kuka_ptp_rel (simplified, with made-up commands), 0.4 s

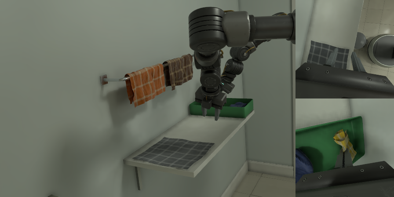R joints 91 33 -121 79 -35 -20 44, 715 -306 902, 58 0 -82, 82 0 58, 2. L joints 99 36 -119 110 -36 -7 67, 542 145 955, 24 -42 -87, -96 -1 -27, 42. Torso joints 785. Base. Camera 41 1253 1339, 57 -79 -23, -82 -56 -12

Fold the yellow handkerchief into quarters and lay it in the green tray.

R: PTP_REL {A1 -1.56, A2 0.99, A3 -0.89, A4 2.38, A5 1.96, A6 -2.42, A7 0.01}
R: GRIP(0.0)
